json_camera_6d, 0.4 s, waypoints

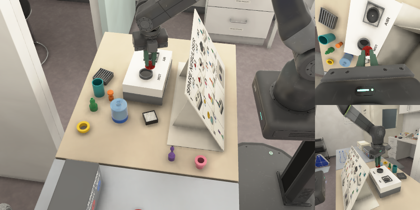R -26 -152 1150, -2 66 75, 98 -15 15, 13. Base. Camera 1737, 1 -65 -76
{"arm": {"position": [-0.026, -0.152, 1.150], "rotation": [-0.217, -0.738, 0.638, 0.976, -0.154, 0.154], "gripper": 0.013}, "base": [0.000, 0.000, 0.000]}

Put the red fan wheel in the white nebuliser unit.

{"arm": {"position": [-0.022, -0.207, 1.230], "rotation": [-0.217, -0.743, 0.633, 0.976, -0.158, 0.150], "gripper": 0.011}, "base": [0.000, 0.000, 0.000]}
